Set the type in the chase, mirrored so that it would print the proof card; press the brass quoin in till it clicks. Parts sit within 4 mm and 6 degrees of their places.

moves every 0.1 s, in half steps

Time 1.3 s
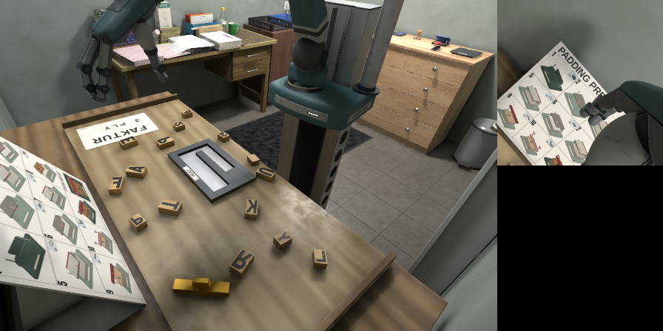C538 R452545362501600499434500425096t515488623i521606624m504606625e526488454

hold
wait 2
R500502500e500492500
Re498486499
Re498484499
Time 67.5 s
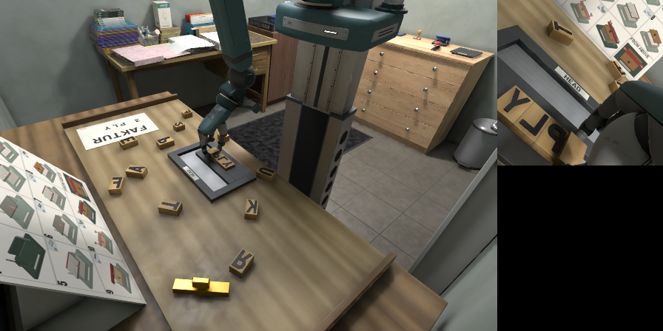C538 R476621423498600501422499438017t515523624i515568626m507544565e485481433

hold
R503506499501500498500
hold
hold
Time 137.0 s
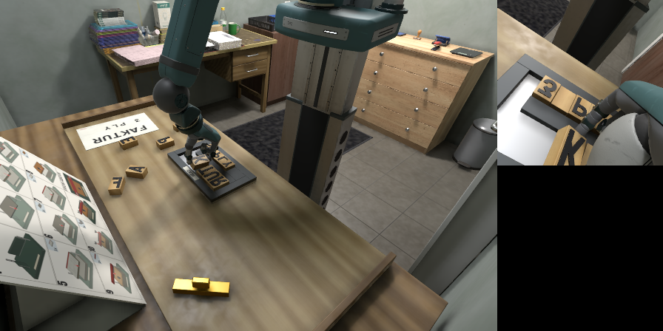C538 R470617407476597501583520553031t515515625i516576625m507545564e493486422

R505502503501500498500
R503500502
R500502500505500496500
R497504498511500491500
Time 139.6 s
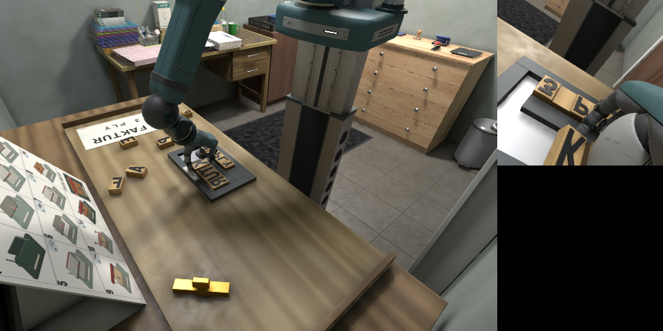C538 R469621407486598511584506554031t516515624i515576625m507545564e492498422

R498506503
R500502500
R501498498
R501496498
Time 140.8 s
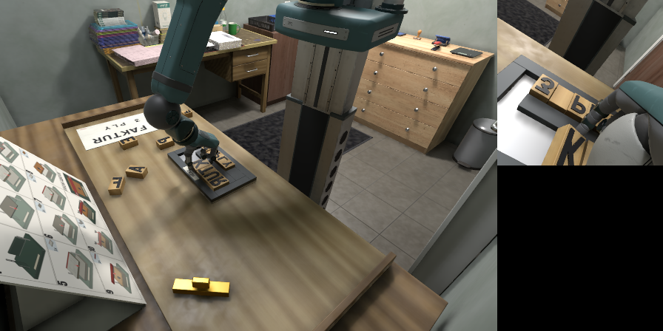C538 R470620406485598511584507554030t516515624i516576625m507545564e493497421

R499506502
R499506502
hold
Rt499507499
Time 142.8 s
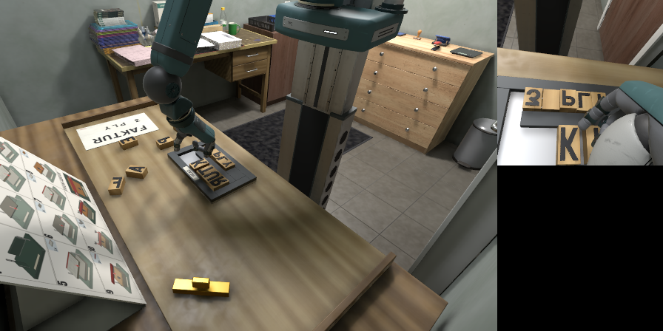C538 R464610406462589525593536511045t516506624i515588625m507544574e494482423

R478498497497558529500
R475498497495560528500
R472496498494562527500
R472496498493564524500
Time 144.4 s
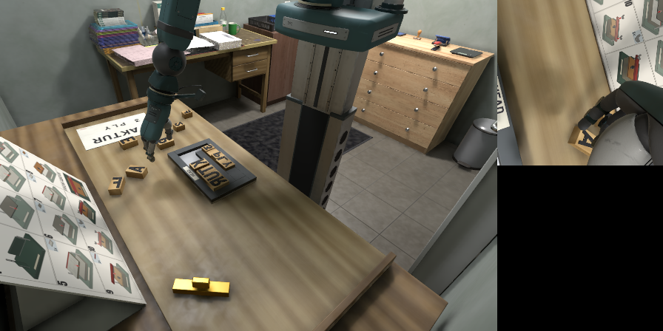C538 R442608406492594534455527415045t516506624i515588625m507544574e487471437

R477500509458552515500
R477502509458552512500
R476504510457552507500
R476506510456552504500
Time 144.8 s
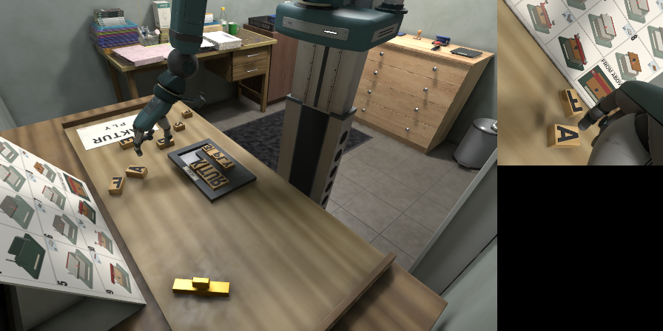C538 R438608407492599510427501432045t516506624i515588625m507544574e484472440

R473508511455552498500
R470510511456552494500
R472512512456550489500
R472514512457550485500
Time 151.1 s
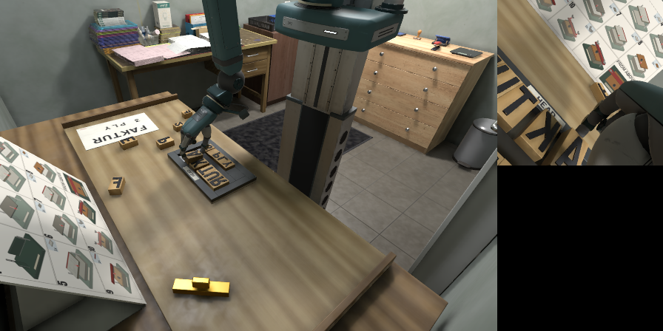C538 R463618415484599498427486433030t515515624i515576625m507544565e485482434

R502502501502500497500
R498504499506500492500t499506499m500501499
R497506498509500487500
R495508497509500487500
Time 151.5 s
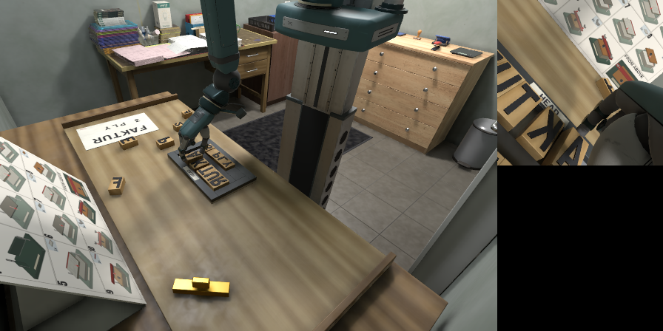C538 R463619414490599503426495432030t515515624i515576625m507545564e485480434

R496508495508500488500
R502504489503500492500
R509500487
R511500488498500499500
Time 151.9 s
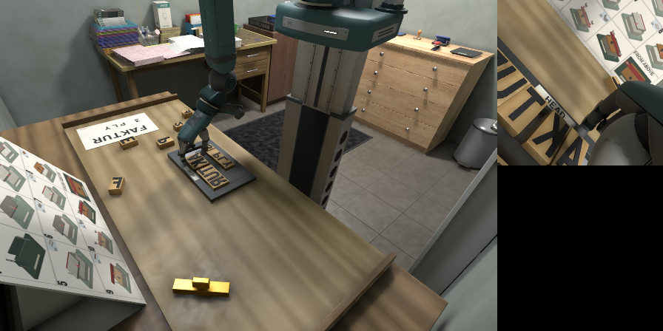C538 R464620412495600505426499432030t514515624i515576625m507545564e486480433

R507502490498500499500
R506502492
R505500493498500499500
R502502497
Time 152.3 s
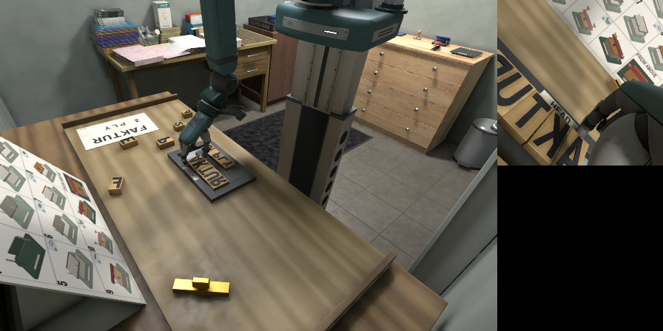C538 R465621411496600504426499432031t514515624i515576625m507545564e487480432

R500504500
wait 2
R500500500t501503500i501496500
Rt500501500i500500501
R500498500t500498500i500502500
Rt500496500i500504500
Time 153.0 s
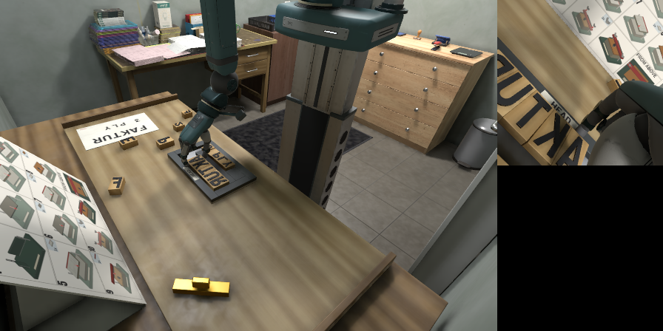C538 R465621411496600504426499432032t514514624i515577626m507545564e487480432

R500496500t500494500i500507499m500499502
R500490500i500507500m500499505
R494474498495502504500t501499500i500504500m500499507
R485464494486506510500m500500506
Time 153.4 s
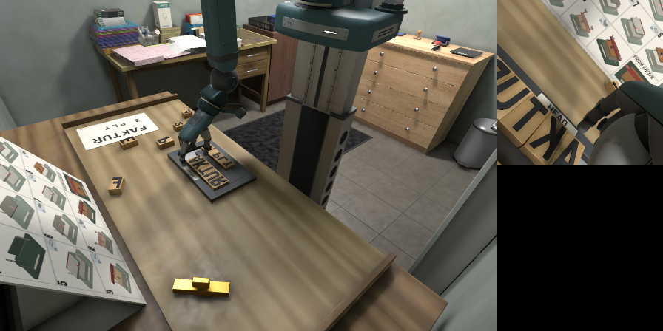C538 R464618411495600502426498433040t514509624i515584625m507543569e487478432

R463468487471514521500m500500505
R443480480456522528500
R416488471449528525500
R394494464447532514500
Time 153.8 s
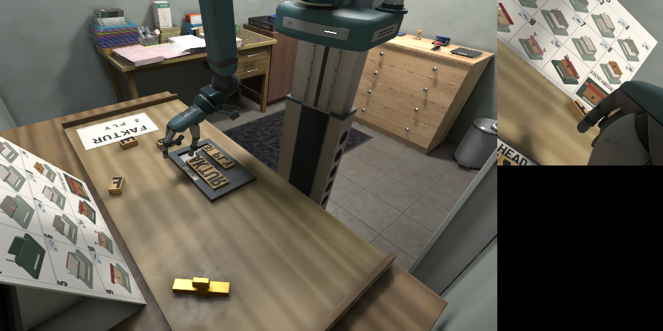C538 R455613406479596481421472446039t515510624i515584625m507543573e484484434

R379500458457534492500
R371506455473534469500m499500501
R376510458488530453500
R396512465501526450500
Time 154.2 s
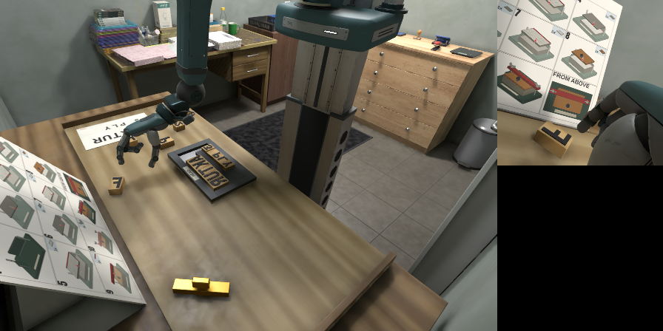C538 R426614395486591462405476478039t515510624i515584625m506543574e480489438

R424508477505520457500
R453504487506514470500
R478502497503506485500
R492500502501502496500
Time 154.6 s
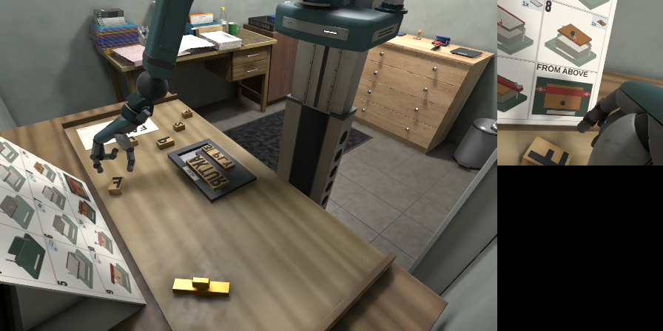C538 R415615391504594465401500488039t515510624i515584625m506543574e479491439

hold
hold
hold
hold
R505516486500498500500t500505500i500495500
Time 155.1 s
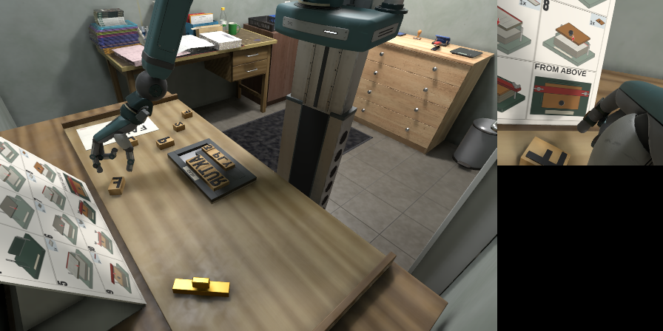C538 R415616391504594465401500489039t515510624i515584625m506543574e479491439

R508534471500494500500
R508542471t500505500i500495500
R504538481t500504500i500495500
R501524491500498500500t500504500i500495500
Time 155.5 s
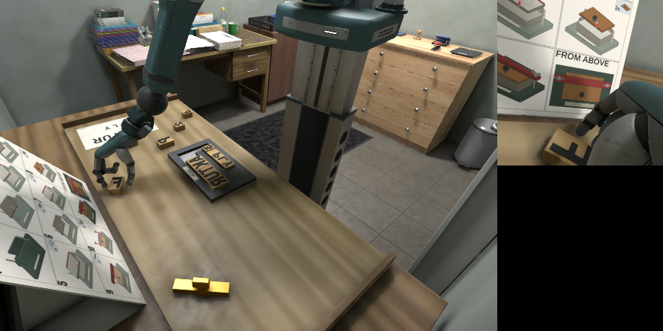C538 R416623386505594465401500486031t515515624i515578625m506543574e480499436

Ri500495500
Rt500504501i500495500
Ri500495500
Rt500504500i500495500
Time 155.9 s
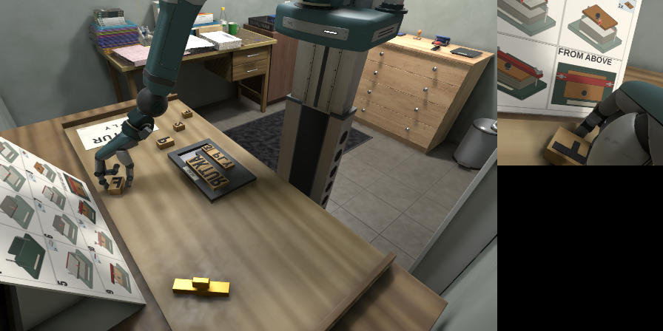C538 R416624386505594466401500485023t515519625i515572626m506543574e480501436

Rt500505500i500494500
Rt500505500i500494500
Rt500505500i500494500
Rt500505500i500494500
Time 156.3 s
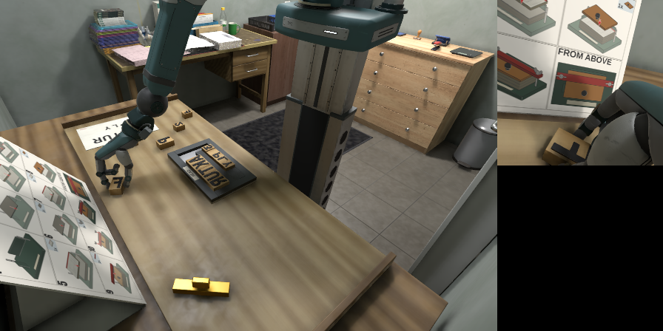C538 R416624386505594466401500485016t515524625i515567626m506543574e480501436

Rt500502499i500497499
Rt500506498i500494498m500500498
Rt500507498i501493498m501500497
Rt501508498
Rm500500497
Rt501507499i501493498m500500497
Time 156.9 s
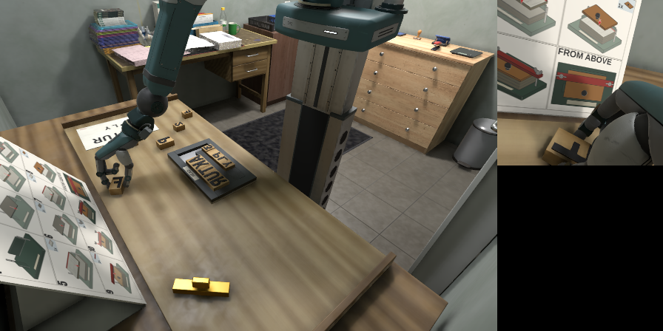C538 R416624386505594466401500485015t515525624i515566626m507543571e480501436

R500500500502498501500m500500497
R500500500509490501500
R499498497519478504500t500507499m500500497
R499498494524468507500
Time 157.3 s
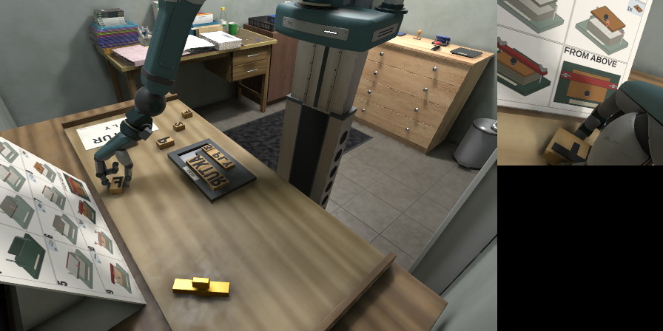C538 R416624386506596473403500477015t515525624i515565625m507544568e480500436

R500498493528462509500
R502500494528460512500m500501498
R503500495527458514500
R503500495526458515500
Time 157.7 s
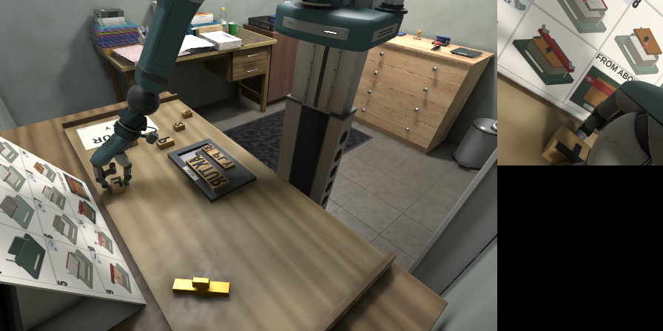C538 R417624385503600492412499453015t515525624i515565625m507544566e481500435

R503500495525458517500
R505500496524458519500
R505500496522460520500
R505500496520460524500
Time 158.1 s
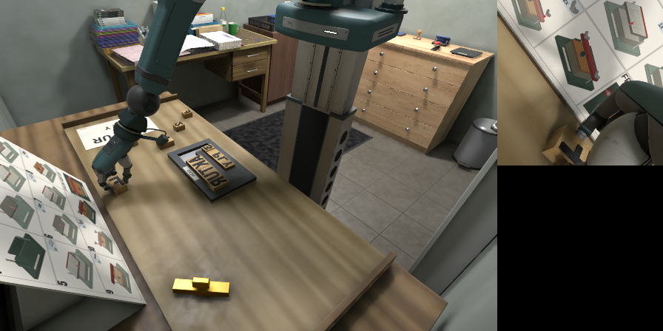C538 R417624385487599511433500425015t515525624i515565625m507545565e482500433

R506502499519460525500
R507502500517462529500
R507502500516462530500
R507504500516464533500
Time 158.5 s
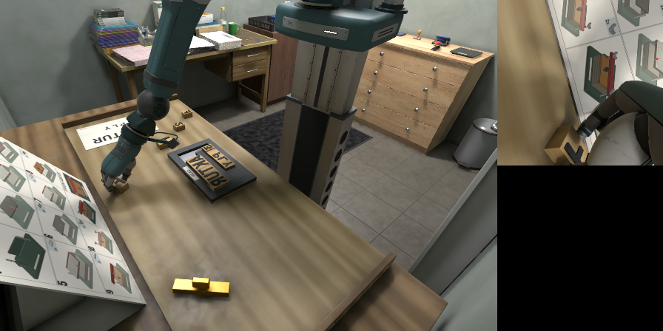C538 R417624385463591517458500409015t515525624i515565625m507545565e483500432

R507504500513468533500
R506504502510472531500
R504504501508480527500
R503502502504488515500
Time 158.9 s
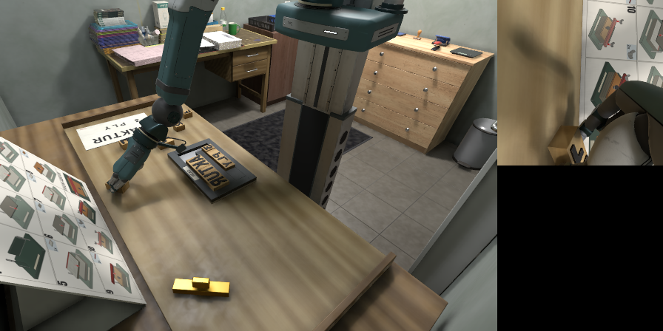C538 R418624385442580514476500403015t515525624i515565625m507545565e484502431

R500500500501496506500
hold
hold
Rt501506499i501495499
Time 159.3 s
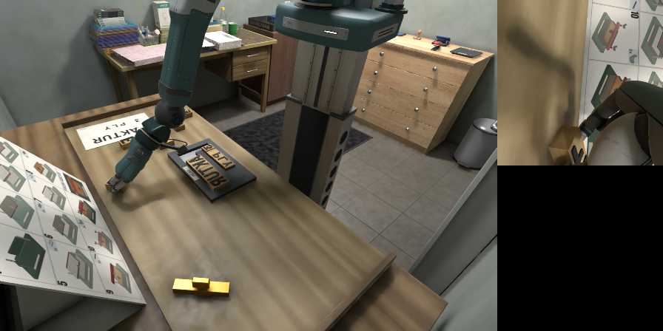C538 R418625385438577513479500402016t515524624i515565625m507545565e484502431

R499498502t500502500i500498500
R499496502t500499500i500501500
R500496500t500497500i500503500
R500494500t500495500i500505500
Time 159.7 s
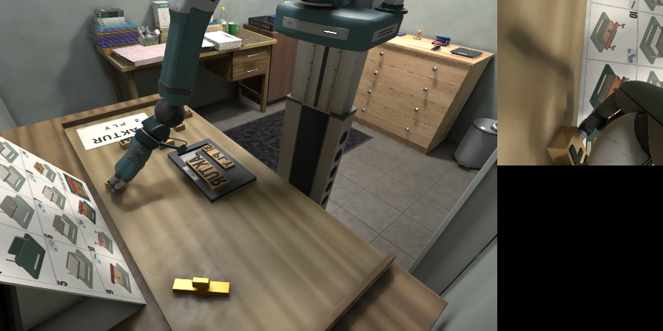C538 R418624385438577513479500402019t515522625i516567625m507545565e484502431

R500488500t500484500i500518500m500499504
R499472502498502499500t500484500i500519500m500500506
R501456503495506497500m500499507
R498448506483518486500m500500505
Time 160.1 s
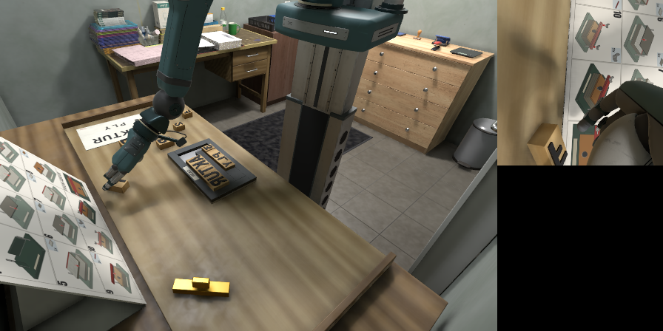C538 R418617385440579513476497403043t515507625i515586625m507544571e484496431

R496452509473532476500m500500503
R494466513464540471500m500500502
R493480514461544468500
R494490515461546468500
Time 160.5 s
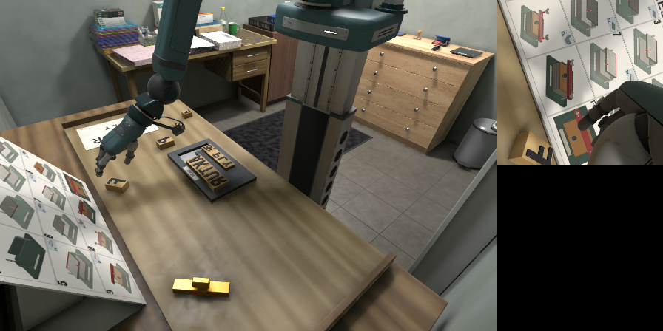C538 R418611387459591507450483415045t515505625i516587625m507544574e483488434

R494492515461546468500
R496494517460546470500
R495498518460546470500
R495502518460546473500
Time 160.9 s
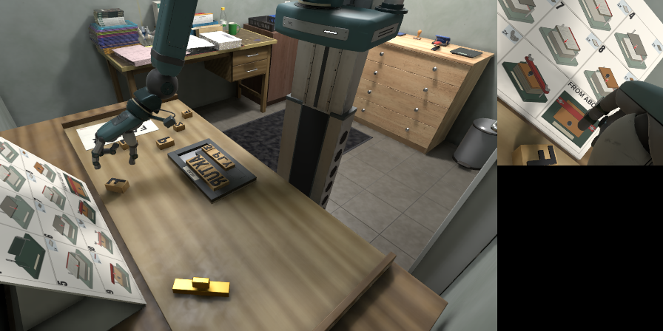C538 R417610390482597486417477449045t515505625i516587625m507544574e481486437

R496504519460546473500
R496506519460546473500
R499508519460546473500
R499512519460546473500
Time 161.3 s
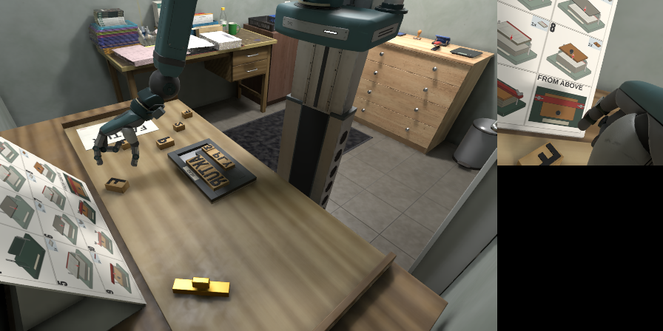C538 R417611393493592461402486486045t515505625i516587625m507544574e479487439

R500514517462544474500
R500512514469534481500
R499510512477524487500
R500506507488514492500
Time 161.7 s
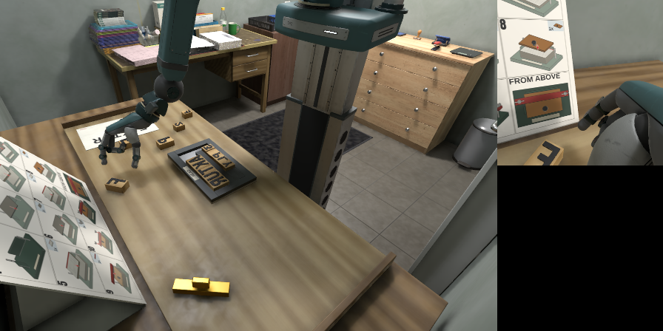C538 R417614395493583445401499511045t515505625i516587625m507544574e478490441

hold
hold
R497508486500498500500t500504500i499495500
R496518471499496502500
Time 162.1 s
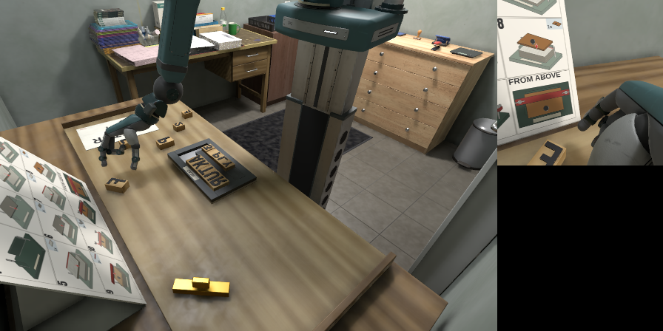C538 R417615393494583444401500511042t515507625i515585625m507544574e478491440

R497526466499496502500i500495500
R497530469499496502500t500503500i500495500
R498528474t500503500i500495500
R498526482500498500500t500503500i500495500
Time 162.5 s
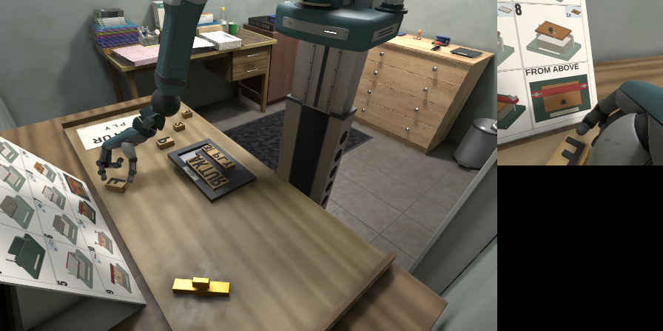C538 R417620388495582443400499508036t515510625i515579625m507544574e479499437

R498516492t500503500i500495500
Rt500504500i500495500
Rt500504500i500495500
Rt500501500i500498500
Rt501505499i501494499m500500498
Rt501506499m500500497
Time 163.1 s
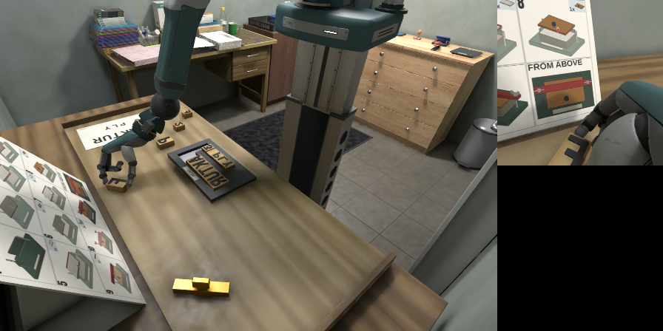C538 R416622387495582443400500508032t515512625i515575626m507544574e479501437

Rt501508499i501492499m500500497
Rm500500497
R499498497510492500500m500500497
R499498494522482500500m500500497
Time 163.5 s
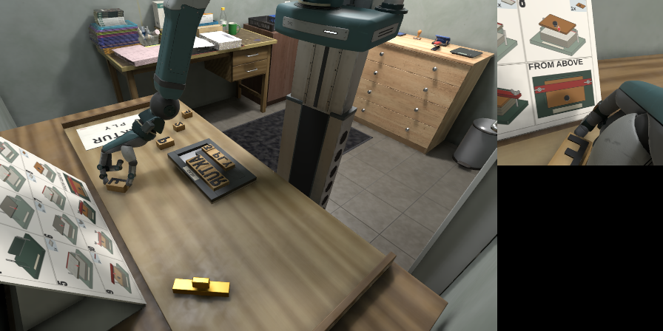C538 R416622386496584445400499506031t515513624i515574625m507544570e479501437

R499498494530474502500m500500497
R498498496533470501500
R499498494535466502500m500500497
R499498494534464504500
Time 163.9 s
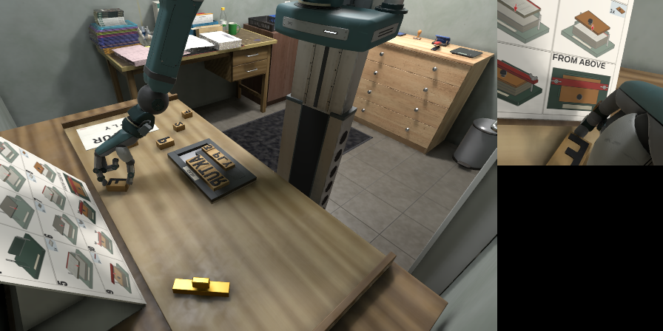C538 R416622386505594467401499484031t515513624i515574625m507544566e480499436

R500498493532462507500
R502500494528462509500
R502502494526462511500
R502502494525460513500
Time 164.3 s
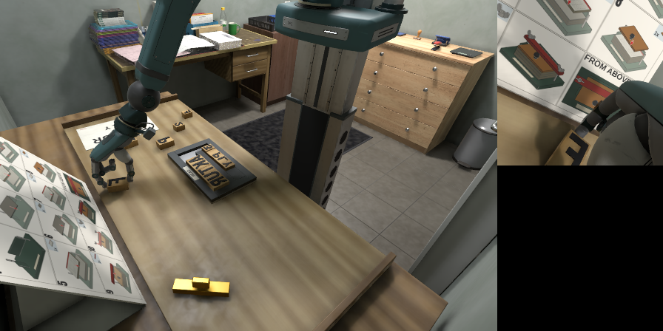C538 R416622386504599490410499456031t515513624i515574625m507544565e480498435

R503502495524460514500
R503500495523460516500
R503500495522460517500
R505502496522460520500
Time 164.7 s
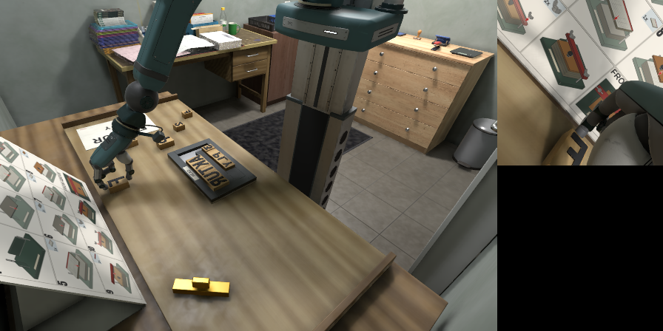C538 R416622385492599508427500431031t515513624i515574625m507544565e481499434

R507504497520460524500
R506498499517462524500
R507478500512472521500
R513456506504484519500
